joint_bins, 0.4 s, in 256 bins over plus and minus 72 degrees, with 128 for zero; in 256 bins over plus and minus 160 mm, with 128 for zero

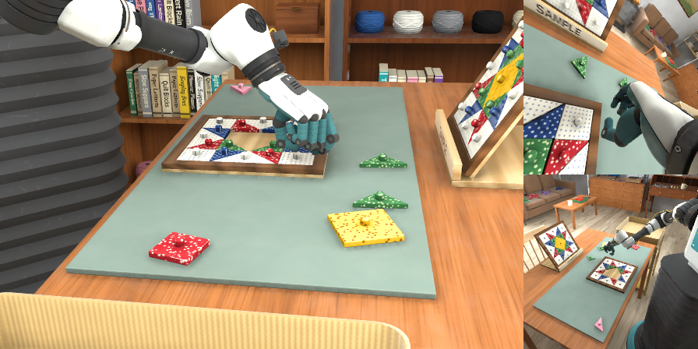R joints -30 60 106 13 -63 91, 319 -545 52, -1 1 -100, 51 -86 -1, 11, tips 17 28 107, 18 65 108, 6 43 74, -9 40 66, -21 39 59. Torso joints 361. Base. Camera -206 -1314 414, 46 80 -39, 86 -51 -3

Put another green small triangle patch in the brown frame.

146 131 92 153 159 83 28 128 128 128 128 128 128 128 128 128 128 128 128 128 128 128 128 128 128 128
